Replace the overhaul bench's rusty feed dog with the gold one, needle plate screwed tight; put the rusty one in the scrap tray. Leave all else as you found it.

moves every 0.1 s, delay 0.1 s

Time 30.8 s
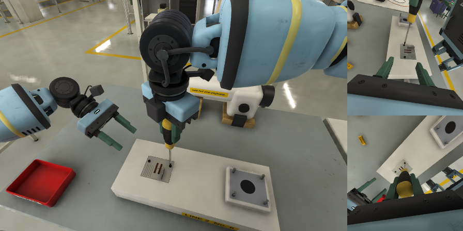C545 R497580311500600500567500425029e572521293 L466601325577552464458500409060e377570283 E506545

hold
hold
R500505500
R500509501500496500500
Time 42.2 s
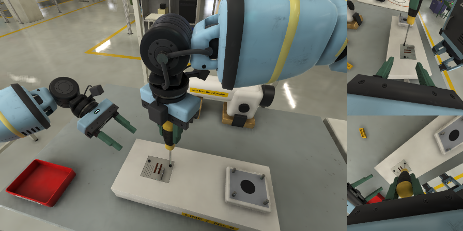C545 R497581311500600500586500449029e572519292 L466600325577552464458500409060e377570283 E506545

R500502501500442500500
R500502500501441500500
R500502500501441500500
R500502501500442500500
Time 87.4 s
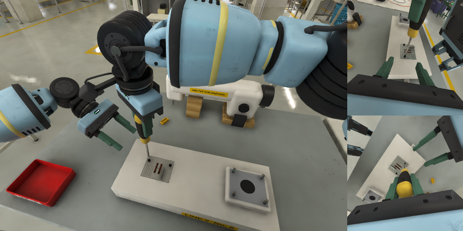C545 R480581316499600499429500570029e555528295 L466601325577552464458500409060e377570283 E506545

R499502501501443500500
R500502501500442500500
R499502501501441500500
R499502500501442500500e499503501
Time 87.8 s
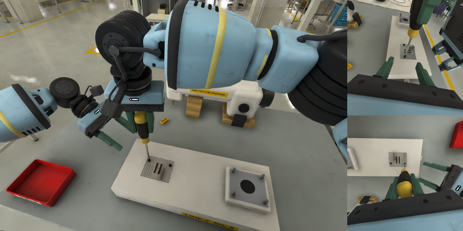C545 R480581316500600499401499490029e555531296 L466601325577552464458500409060e377570283 E506545

R499501500501446499500
R500497500501466500500
R501493500501492500500
R501493501500522500500
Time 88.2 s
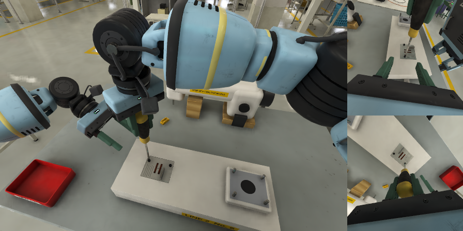C545 R480580316500600500425500434029e555532296 L466600324577552464458500409060e377569283 E506545

R500497500500546500500
R500500500500557501500
R500500500500558501500
R501499501499558501500e501491498
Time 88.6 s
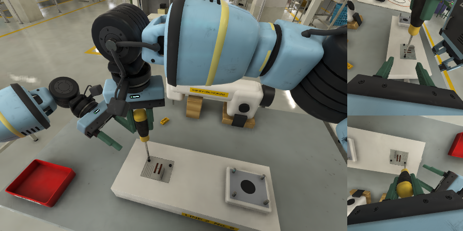C545 R480579316500600500400500496029e555530296 L466600324577552464458500409060e377569283 E506545

R501499500499558500500
R501500500499558500500
R500500499500558501500
R501499500500558501500
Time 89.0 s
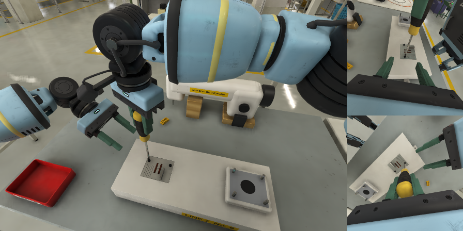C545 R480579316500600500433500574029e555526295 L466600324577552464458500409060e377570283 E506545

R501499500500557500500e499487496
R500500499499558500500
R499500499500558500500
R500501499500558500500
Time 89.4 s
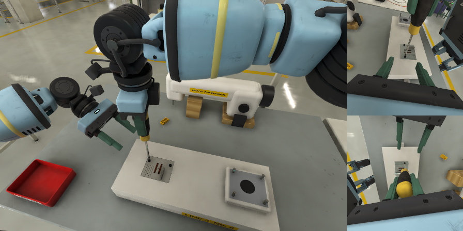C545 R481579316500600500514500599029e555522294 L466601325577552464458501409060e377570283 E506545

R500499499500558501500
R500499499500558501500e499486495
R500500499499558500500
R499500499499558500500
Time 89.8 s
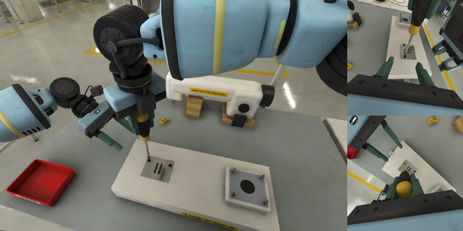C545 R481579316500600500585500552029e554517292 L466601325577552464458500409060e377570283 E506545

R499500500500558500500
R499499500500558500500e495485492
R499499500500558501500
R499499500500558501500
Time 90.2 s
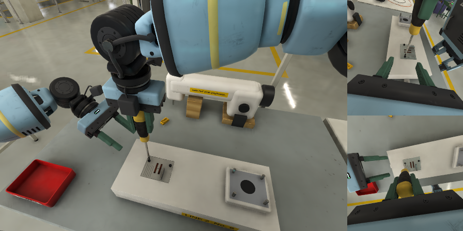C545 R480579315500600500595500468029e552511289 L466601324577552464458500409060e377569283 E506545

R500499500499554500500
R500500500499533500500
R500500500500511500500
R500500500500502500500
